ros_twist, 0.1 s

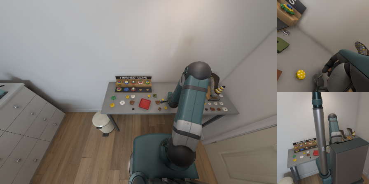R 547 -124 13, 25 -7 -96, 93 -27 26, 9, tips 17 30 106, 18 63 108, 6 44 74. Base. Camera 15 174 802, 61 1 -79, 1 -100 0

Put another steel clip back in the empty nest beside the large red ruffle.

twist: {linear: {x: 0.005, y: 0.002, z: -0.007}, angular: {x: 0.00, y: 0.00, z: 0.00}}
gripper: {position: 0.006}
thumb: {thumb_x: -0.010, thumb_y: -0.026, thumb_z: 0.008}
index: {index_x: -0.010, index_y: 0.037, index_z: 0.019}
middle: {middle_x: 0.000, middle_y: 0.000, middle_z: 0.030}
cmd_vel: {linear: {x: 0.000, y: 0.000}, angular: {z: 0.00}}
